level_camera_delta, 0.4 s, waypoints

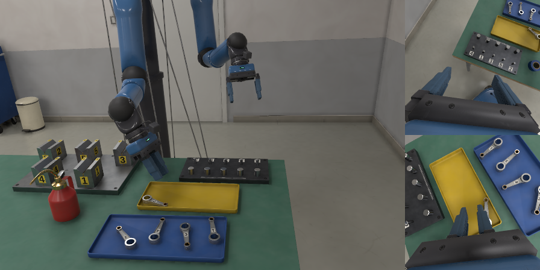R -157 503 892, 44 87 -21, -43 0 -90, 24. L 139 382 1219, 8 83 -55, -100 5 -7, 94. Base. Camera 597, -2 40 92, 100 6 0

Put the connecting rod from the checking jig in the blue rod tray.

R468505477499516499500 L500500500500500500500 B500500500
